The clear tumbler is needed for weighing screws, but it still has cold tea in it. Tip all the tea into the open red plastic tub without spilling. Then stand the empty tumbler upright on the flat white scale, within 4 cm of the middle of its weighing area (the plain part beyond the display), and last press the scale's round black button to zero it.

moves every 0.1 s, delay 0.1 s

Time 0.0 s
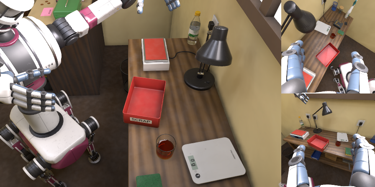C549 R432618366590531531536491407126t500425645i523574647m500574647r477574647e314609303 L516599448524573436413486452126t500576645i523426647m500426647r477426647e482623523

hold
R501504499 L501505499
R503513497501500501500e501503499 L503514497501500501500e503510498
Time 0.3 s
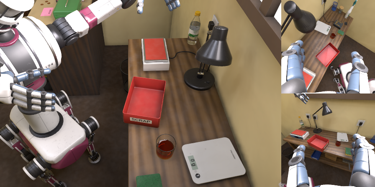C549 R432618366590531531536491407126t500425645i523574647m500574647r477574647e314609303 L516599448524573436413486452126t500576645i523426647m500426647r477426647e482623523

R504523497e501507498 L505523496e505518497
R505526496501500501500e501507499 L505526496501500501500e506523497
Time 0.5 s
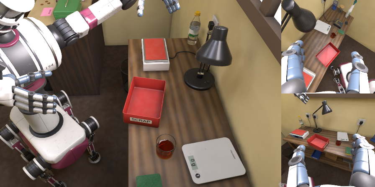C549 R432621365590532532536492407126t500425645i523574647m500574647r477574647e314610303 L517603447523574437413486452126t500576645i523426647m500426647r477426647e482625523

R507528494502500503500e504510497 L502521498e506523496
R510534491504500504500e511520490 L498518501e508525494
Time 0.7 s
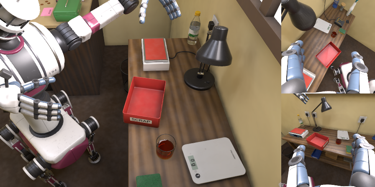C549 R434628364589532532536494407126t500425645i523574647m500574647r477574647e315612303 L518609446523574437414486452126t500576645i523426647m500426647r477426647e483630523

R513541487505500505500e516529485 L497517502e509527493
R512534489504500505500e515528486 L497512503499500500500e508523493
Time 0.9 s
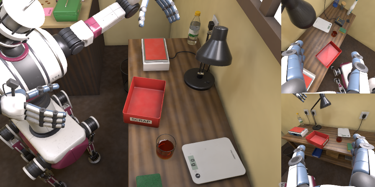C549 R436636362588534533536498407126t500425645i523574647m500574647r477574647e317615301 L518613446523574437414486452126t500576645i523426647m500426647r477426647e485635522

R505515495e508517492 L495501505499500499500e505513495
hold
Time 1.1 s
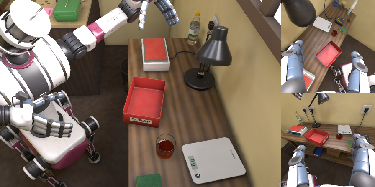C549 R438642360587536534536501407126t500425645i523574647m500574647r477574647e320622297 L518615447523574437414486452126t500576645i523426647m500426647r477426647e487641520

R499499501 L498498501
L500501500
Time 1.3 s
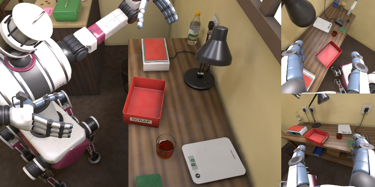C549 R438641360587536534536501407126t500425645i523574647m500574647r477574647e321623297 L516614448524573436413487452126t500576645i523426647m500426647r477426647e488642519

hold
L501502498
